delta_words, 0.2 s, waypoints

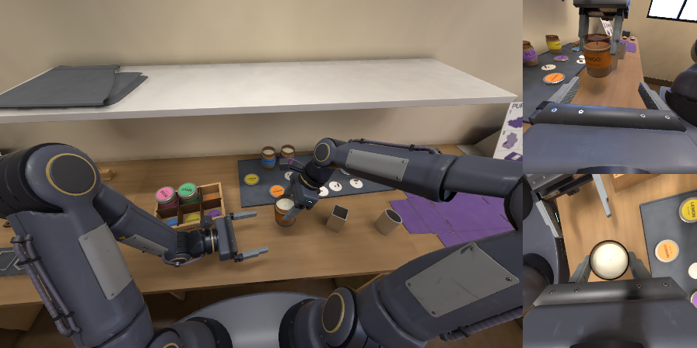R 75 493 327, -42 91 -6, -2 6 100, 65. L -11 531 267, 95 14 28, 29 0 -96, 110. Base. Head -8 46. Camera 635, 0 73 69, 100 0 0

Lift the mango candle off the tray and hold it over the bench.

R left 40 up 3 near 36 ccw 8 tipleft 3 close 10 L tipaway 0 B500500500 E501500
